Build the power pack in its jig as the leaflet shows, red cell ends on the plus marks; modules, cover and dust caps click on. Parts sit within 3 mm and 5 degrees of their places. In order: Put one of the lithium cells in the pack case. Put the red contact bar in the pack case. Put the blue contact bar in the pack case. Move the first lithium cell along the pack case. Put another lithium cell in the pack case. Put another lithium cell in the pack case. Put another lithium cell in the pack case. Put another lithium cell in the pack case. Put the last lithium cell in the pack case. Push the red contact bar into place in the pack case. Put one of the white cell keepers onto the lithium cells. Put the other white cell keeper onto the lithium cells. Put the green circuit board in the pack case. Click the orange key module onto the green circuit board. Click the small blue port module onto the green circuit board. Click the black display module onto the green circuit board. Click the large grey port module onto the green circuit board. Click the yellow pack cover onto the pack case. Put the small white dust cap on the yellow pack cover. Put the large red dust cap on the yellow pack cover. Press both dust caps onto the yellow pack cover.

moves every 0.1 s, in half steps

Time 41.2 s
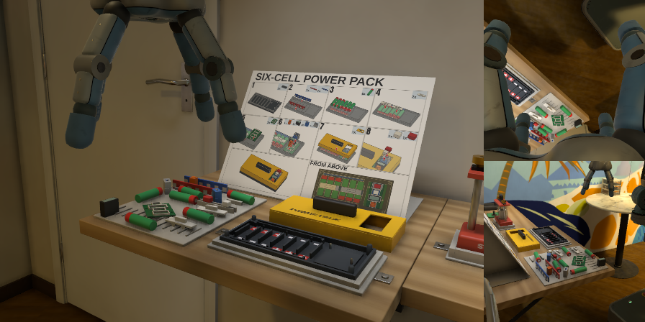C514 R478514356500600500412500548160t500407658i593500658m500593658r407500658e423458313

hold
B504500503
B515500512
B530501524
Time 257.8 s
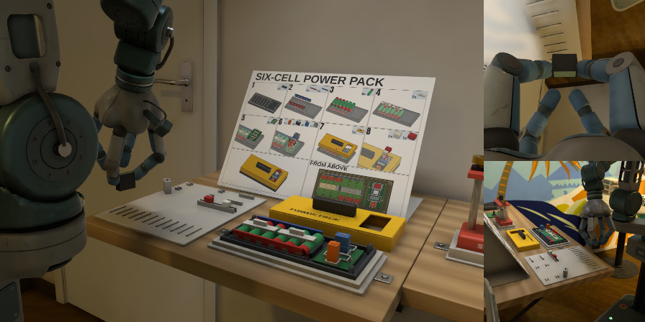C514 R448547431474593527403474499035t500468657i533500657m500522653r479500653e439457355

R599494457499542502500
R599500455500544500500
R601502455498544499500
R601502455498544499500
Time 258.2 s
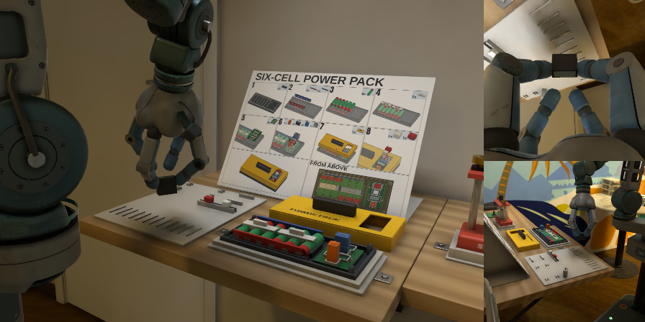C514 R467546423482592534407473525035t500468657i533500657m500522653r479500653e440457351

R601500457500544500500
R599500457500544500500
R599500457499544498500
R601500457499544498500
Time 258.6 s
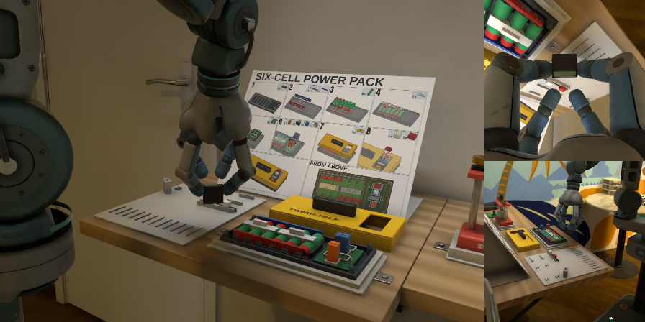C514 R489547414493593537420472553034t500468657i533500657m500522653r479500653e444456351

R601500455500544500500
R601500457500544500500
R599500457500544500500
R594500459499542498500
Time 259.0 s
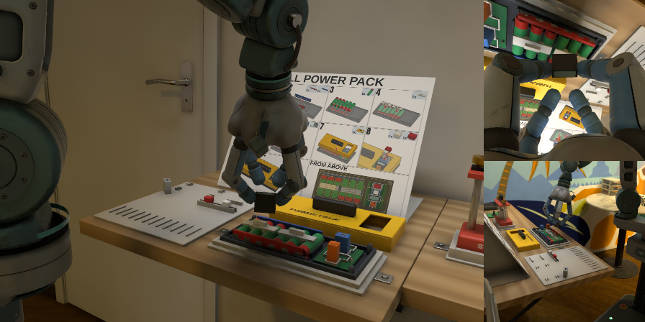C514 R511546405505593537441472576034t500468657i533500657m500522653r479500653e451457352

R589500462499538498500
R581504466501534498500
R572508470501532498500
R558514476500526500500
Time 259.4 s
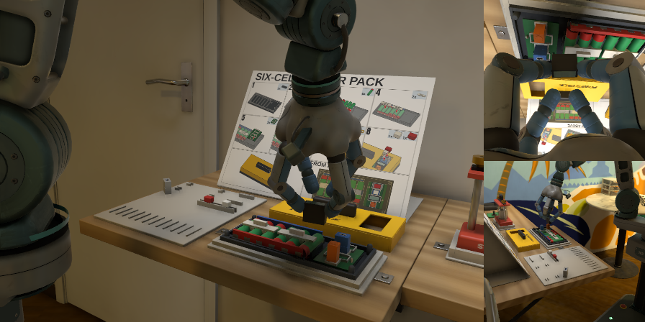C514 R531547396516593534467472590034t500468657i533500657m500522653r479500653e459459352

R544518484498520499500
R531522488499514498500
R514522494501508498500
R504514495
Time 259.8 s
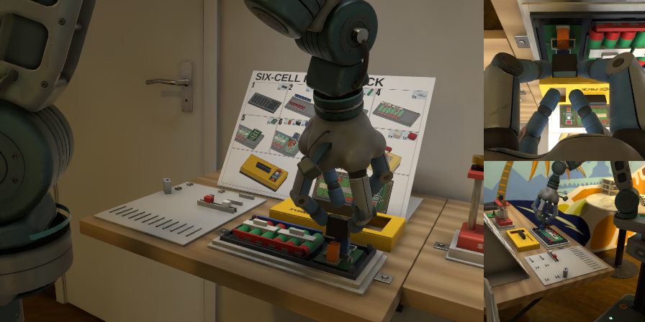C514 R538552393519593532476473593034t500468657i533500657m500522653r479500653e464460354

hold
R500500500
Ri489501496
hold
hold
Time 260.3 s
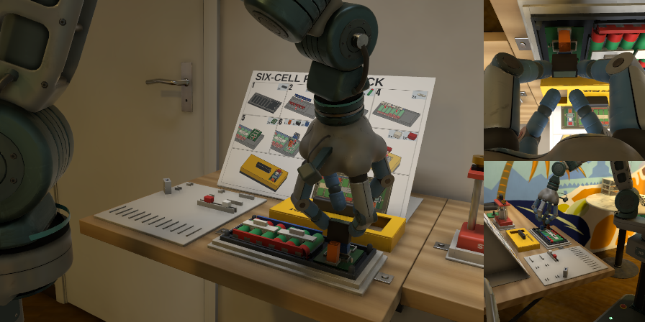C514 R539553393520593532477473593034t500468657i533500657m500522653r479500653e465460353

R500512500
R500526500
R503528505489500507500
R503522505479500513500
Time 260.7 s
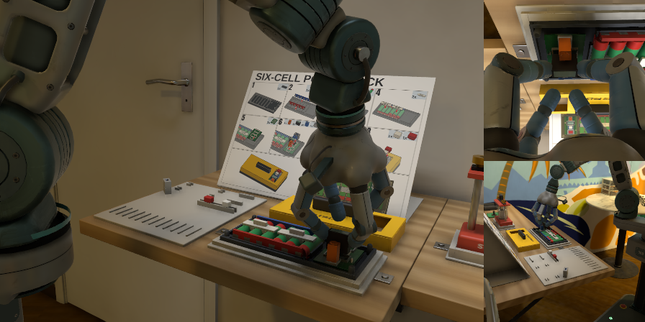C514 R539557393516595528477476594034t500468657i533500657m500522653r479500653e467461355

R502516507484500510500
R501510502
R502504501
R503502505501500498500
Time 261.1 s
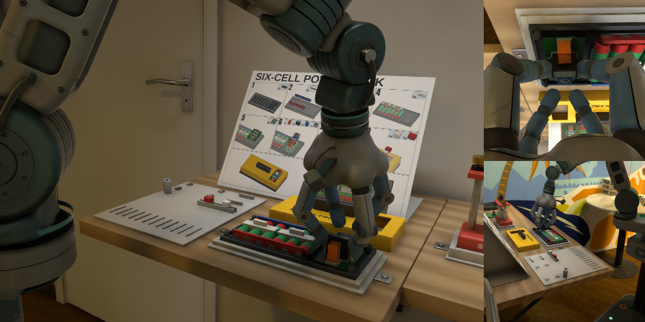C514 R539559394514596523478480596035t500468657i533500657m500522653r479500653e470463358

R499500502508500494500
R495498496514500490500
R495500494516500490500
R497502495511500493500
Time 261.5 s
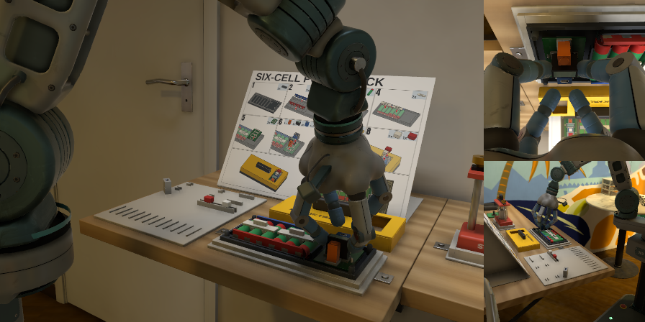C514 R539559393519593531477473594035t500468657i533500657m500522653r479500653e468462355

R499502496505500497500
R498502499
hold
hold
Rt500514494i477501490m500488494r512500494
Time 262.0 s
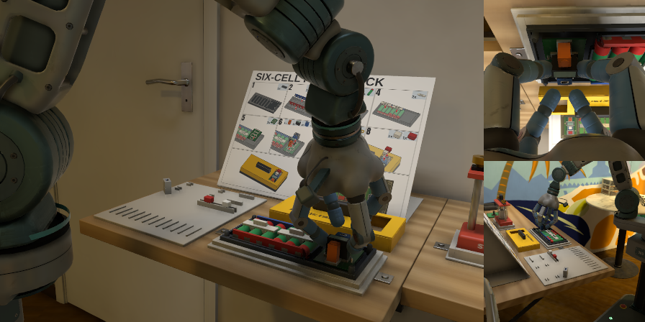C514 R538559393520592532476472593034t500468657i533500657m500522653r479500653e467461354

Rt500526488i461501478m500473483r527500483
Rt500532483i453501469m500468476r532500476
Ri454501468m500478483r522500483
R500506500i454501469m500480485r520500485
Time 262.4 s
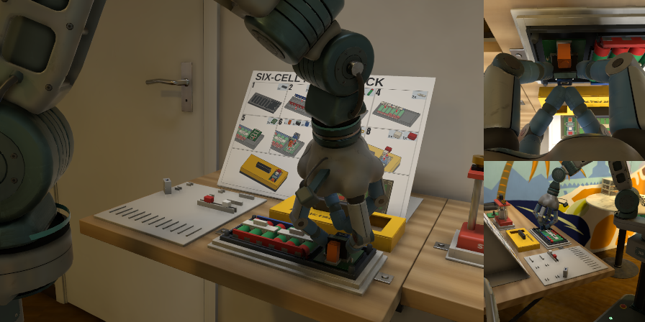C514 R538559393520593532477472593020t500470656i531500656m500510647r492500647e467461354

R500514500502500499500i454501469
R500522500t500530484i454501469
R500526500
R500526500
R500528500
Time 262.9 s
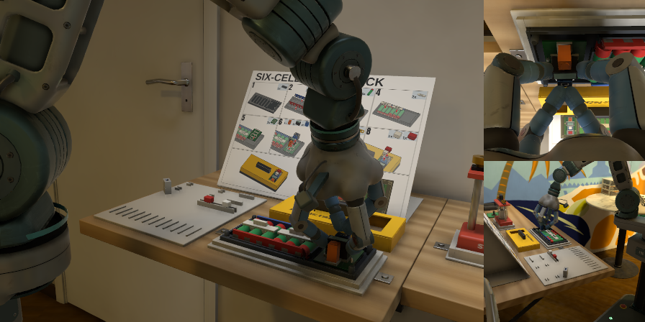C514 R538560393521592533476472593020t500470655i531500656m500510647r493500647e468461354

R500520500
R500508500
R500500500
R500494500
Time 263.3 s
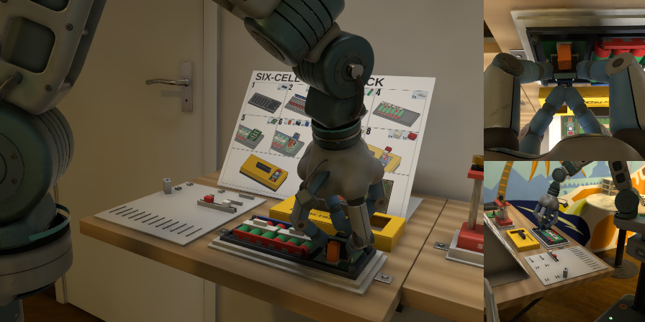C514 R538560393520592533477472593020t500470656i531500656m500510647r492500647e467461354

hold
R500494500
hold
hold
hold
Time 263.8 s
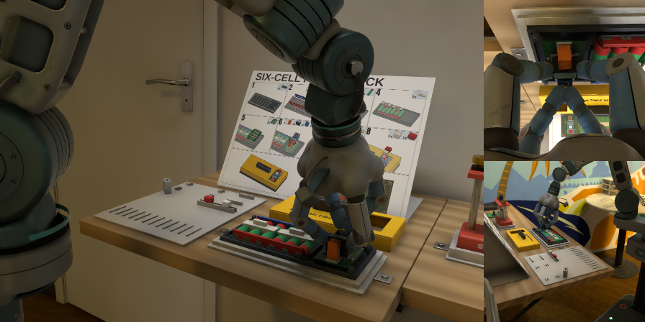C514 R538559393520592533477472593020t500470656i531500656m500510647r492500647e467461354

R500504500
R499506502t500523488i463500479m500484489r515500489
R501504502t500508497i486500495m500494497r505500497
R501500502t500499500i501500500m500501500r499500500
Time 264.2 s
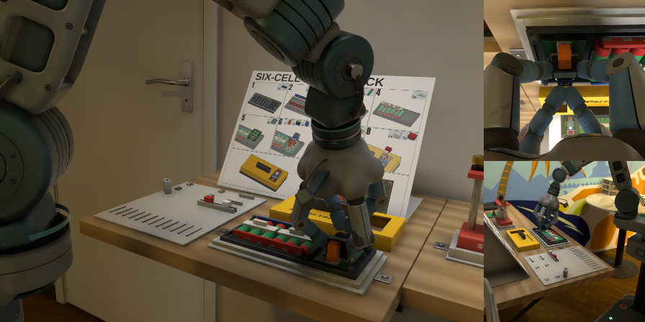C514 R538559393520592533476472593021t500470656i532500656m500510648r492500647e467461354

R501498502t500497500i503500500m500503500r497500500
R501498502t500500499i500500499m500500499r500500499
R501498502t500499499i501500499m500501499r499500499
R501496502t500494501i505500500m500511503r489500503
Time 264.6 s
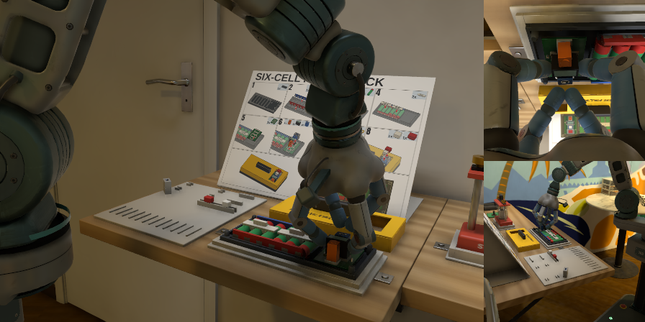C514 R539559394520592533477472593028t500466655i536500656m500514648r488500648e467461354

Rt500488502i511500501m500521507r477500507
Rm500523508r475500508
Rt500496501i503500501m500518506r480500506
Rt500501500m500511503r488500503
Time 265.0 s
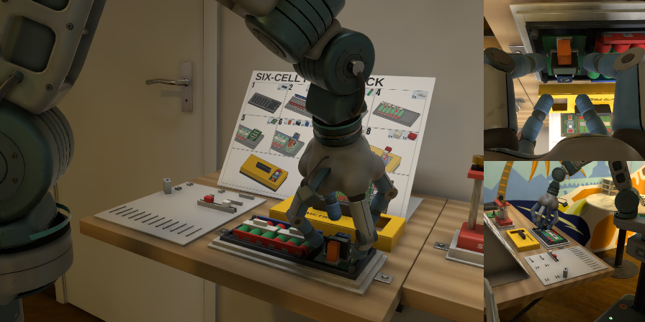C514 R539559394520592533476472593062t500456658i544500657m500538656r462500656e467461354

Rm500507501r493500501
Rt500501500m500504501r496500501
hold
hold
R500478500e490498491
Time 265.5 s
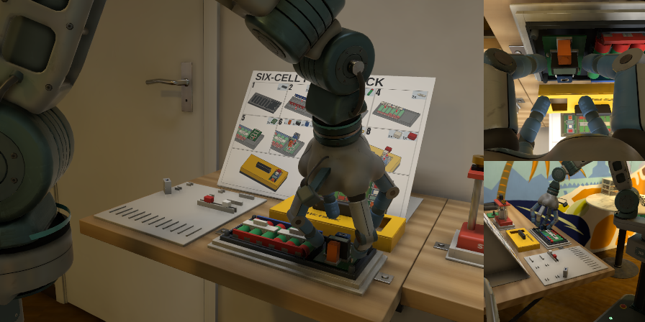C514 R539559394520592533476472593066t500457657i543500658m500543658r457500657e467461354

R496458505t500505500i495500500m500495500r505500500
R475452526498506499500
R451464552498512501500t500505500i495500500m500495500r505500500
R432480573497516503500t500505500i495500500m500495500r505500500
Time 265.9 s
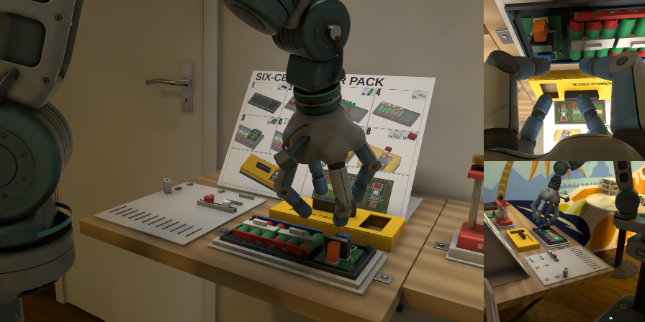C514 R532550401522592531482472594056t500463657i538500657m500538658r462500657e459459355

R423492581497520503500t500504499i494500499m500494499r505500499
R419500586494520505500t500512496i482500494m500482494r518500494
R417500588494520505500t500504499i494500498m500494498r506500498
R417500588494522505500t500497502i504500502m500504502r497500502
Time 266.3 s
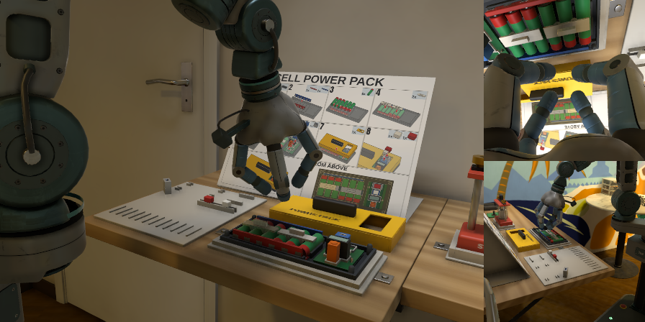C514 R515549419524594525498475597037t500471656i527500655m500526655r473500654e448457363

R417500588495522503500m500509503
R417500588497520503500i506500502r494500502
R419500586497520503500t500499500
R419500586496520505500
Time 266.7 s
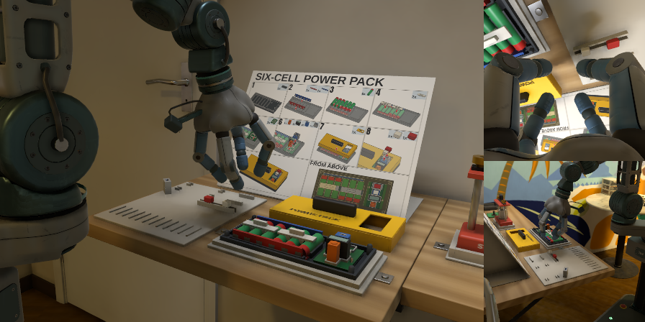C514 R497549437525595519513477597049t500466658i534500657m500534657r466500657e441457372

R419500588496520505500
R419500586497520503500e487502563
R419500586497520503500
R420500584496520505500
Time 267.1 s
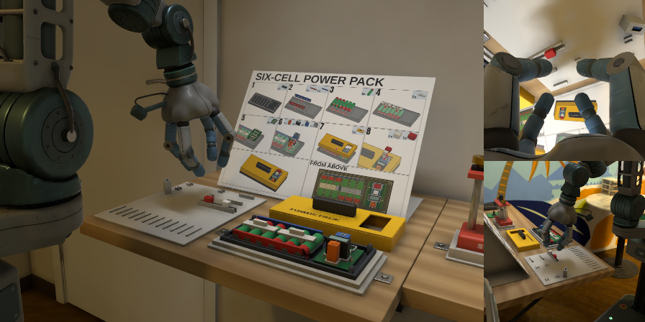C514 R482549453525596513527480594049t500466658i534500657m500534657r466500657e437457385

R423502581498520506500t500498500i502500500m500502500r498500500
R435508570499516504500
R448516555499512502500
R466526536499508502500
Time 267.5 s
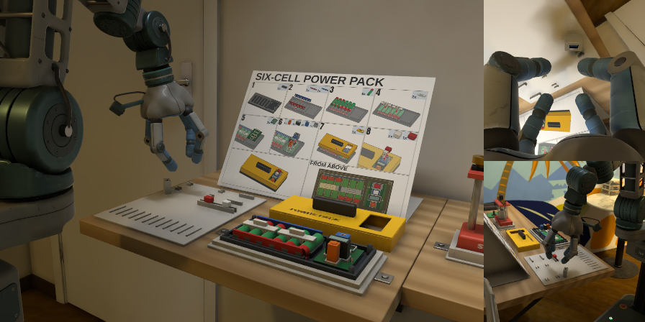C514 R467552469523597508540483590053t500464658i536500658m500536657r464500657e433458400

R482532519500504500500
R494522506500502500500
hold
hold
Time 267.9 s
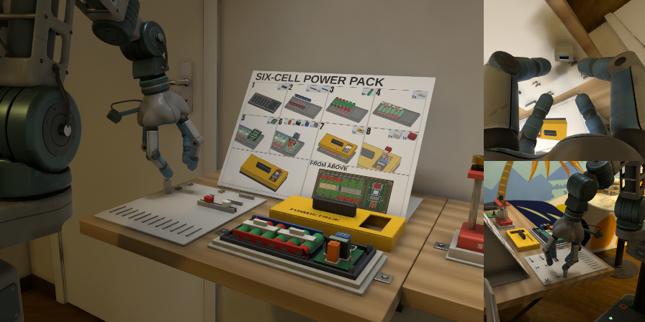C514 R465555470523597508541483590053t500464658i536500658m500536657r464500657e432459404

hold
R502516501502502501500
R502532501
R500536500
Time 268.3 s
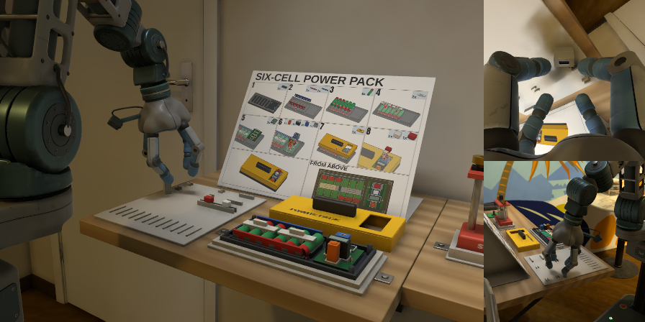C514 R466560470523597508542483589053t500464658i536500658m500536657r464500657e433460405

R498526499t500504500i496500500m500496500r504500500
R497514497t500504499i495500499m500496499r505500499
R496506499t500505500i496500500m500496500r504500500
R494502498t500505500i495500500m500496500r504500500
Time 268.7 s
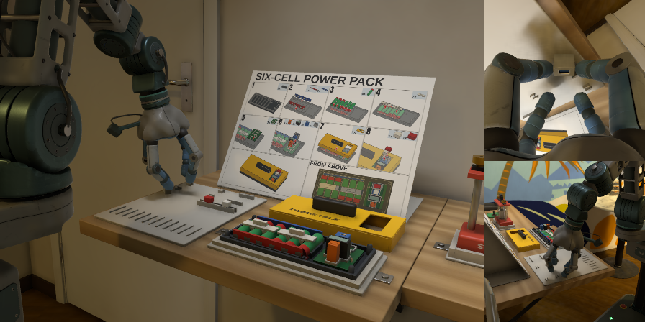C514 R465563470523597508542482589044t500469657i532500657m500532657r468500657e433460407

R494502498r504500500
Rt500501500i498500500m500499500r501500500
Rt500503498i494500497m500495498r505500498
Rt500506497i490500496m500491496r509500496
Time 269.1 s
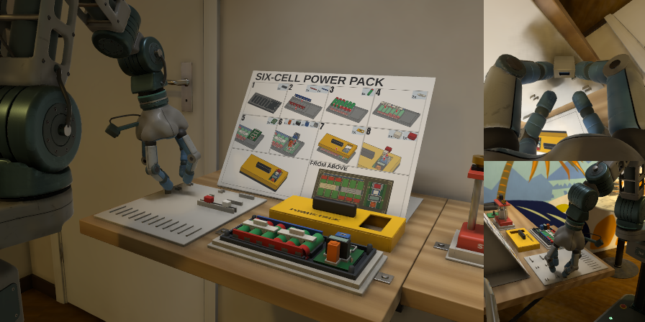C514 R464563470523597508542482589038t500471657i529500657m500528656r472500656e433460407

Rt500507497i489500495m500490496r510500496
hold
Rt500507498
Ri490500497
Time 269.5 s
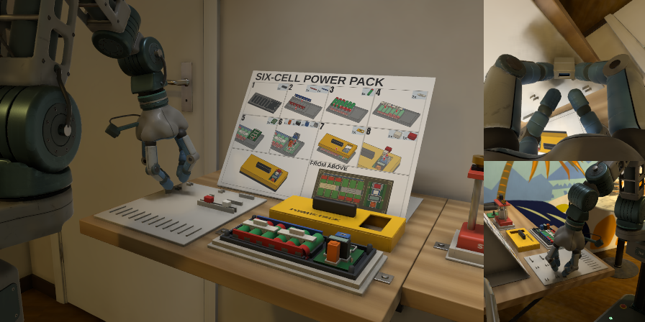C514 R464563470523597508542482589029t500472656i528500656m500520653r481500653e433460407

Rm500499500
hold
R500496500
R500482500
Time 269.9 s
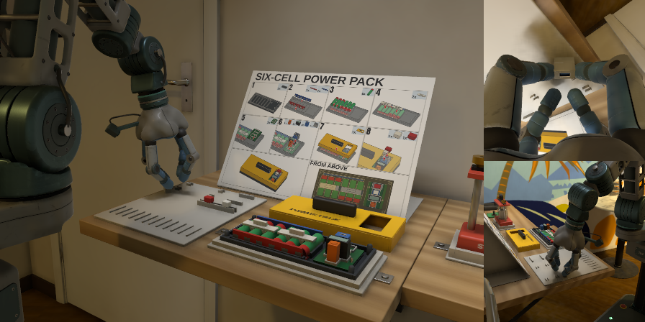C514 R464562470523597508542482589028t500472656i529500657m500519653r481500653e433460406

R501464498
R511446491500498500500
R525440478499494502500
R551456457499488502500
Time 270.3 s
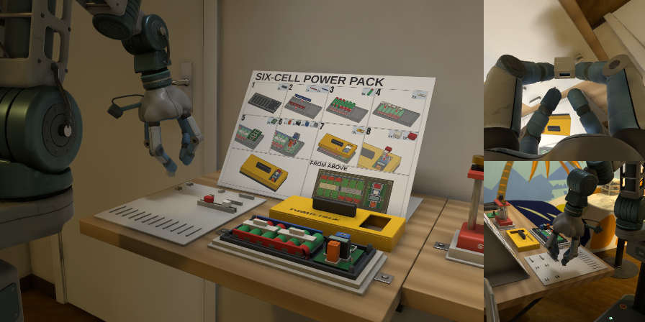C514 R467553467522597509540482590028t500472656i529500657m500519653r481500653e433458400

R572476436498484501500
R583490425498480501500
R586496424499478502500
R588500424499478502500
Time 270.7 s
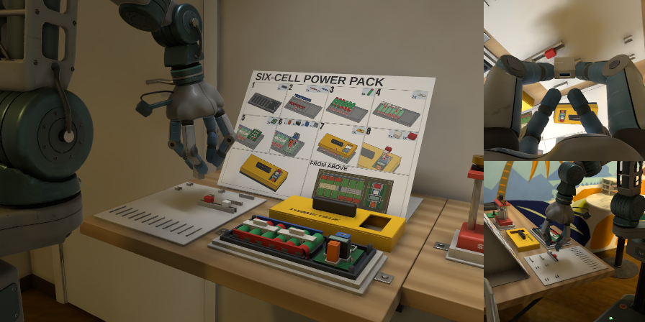C514 R486549451520597511525484595028t500472656i529500657m500519653r481500653e439457388

R588500424499480502500
R588500424500480500500
R588500422500480500500
R588500422499478502500e545504461
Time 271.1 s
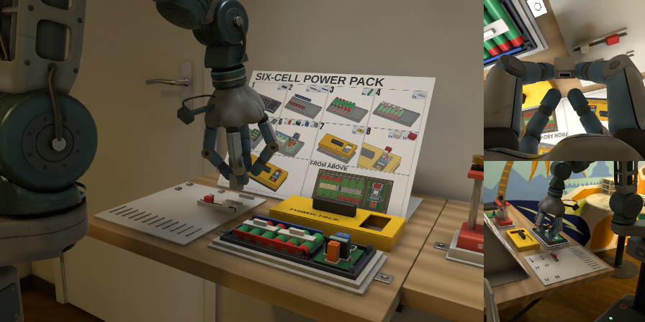C514 R504549435517598514510484598028t500472656i529500657m500519653r481500653e446457379

R588500422498478501500e549506463
R588500424500478500500
R585500426500480500500
R583500425500480500500
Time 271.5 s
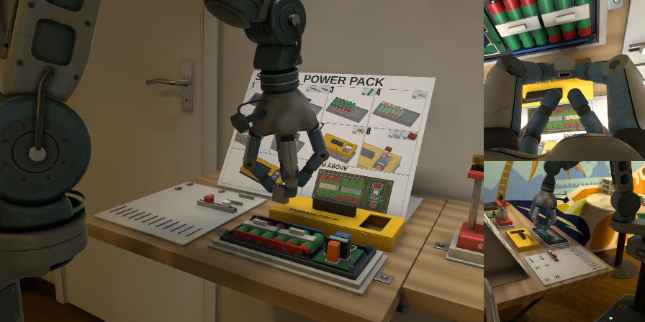C514 R523549419514598516495485599028t500472656i529500657m500519653r481500653e457459372

R580500428500480500500
R574500435500482500500
R565500444498486499500
R554506454498488499500
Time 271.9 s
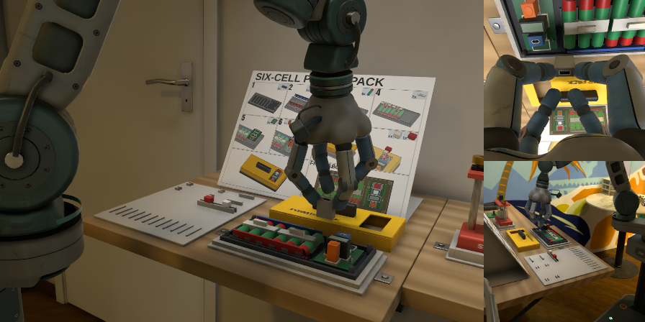C514 R538550406511598516482486597028t500473656i529500657m500519653r481500653e467462367

R543510463500490500500
R529518473501494498500
R517520486501496498500
R506514494
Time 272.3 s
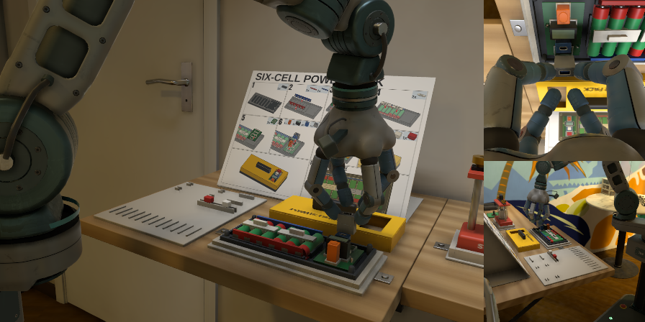C514 R543553401511598517477486596028t500473656i529500657m500519653r481500653e473465365

hold
hold
hold
R501512504497500503500
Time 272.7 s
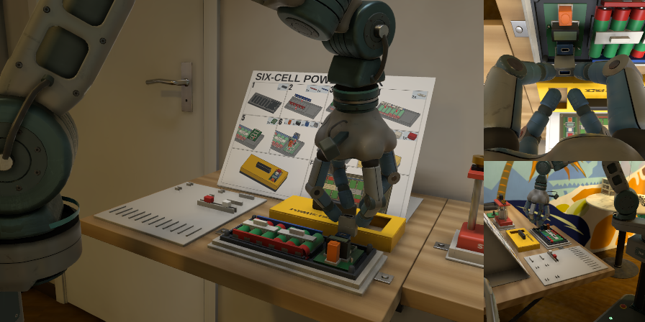C514 R543554401511598517477486596028t500473656i529500657m500519653r481500653e473465365

R503524505494500506500
R505528506486500512500
R505524506479500514500
R502518507484500510500
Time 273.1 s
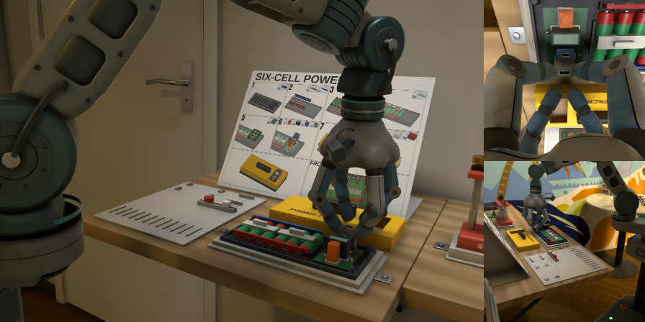C514 R544559402502600506478494597028t500473656i529500657m500519653r481500653e479469371

R501510504
R502504501t500505498i488500495
R503502505501500498500
R499500502508500494500
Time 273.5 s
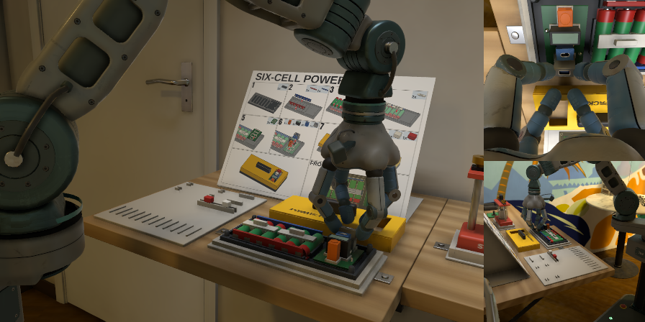C514 R544560402502600506478495597028t500472657i528500656m500519653r481500653e480470373

R497500497516500490500
R496502493516500490500
R495504494511500493500
hold
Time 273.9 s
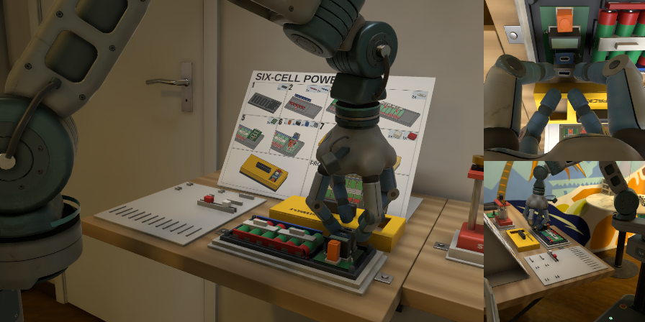C514 R544560401509599515478487597028t500472656i528500656m500519653r481500653e477467368

hold
hold
R503502503489498507500
R503500505479498513500
